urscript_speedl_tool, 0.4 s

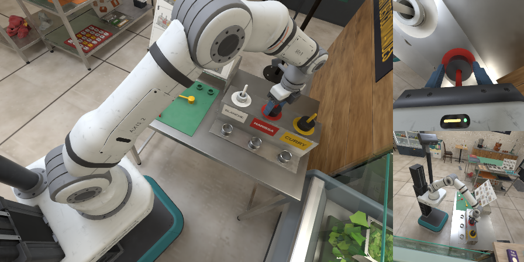R 336 534 439, 0 100 0, 86 0 51, 61. Base. Camera 687, 7 85 52, 100 -9 0

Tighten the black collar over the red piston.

speedl(in_tool([0.000, 0.000, 0.000, 0.00, 0.00, -0.07]), a=5)
rq_move(228)
set_base([0.000, 0.000, 0.000])
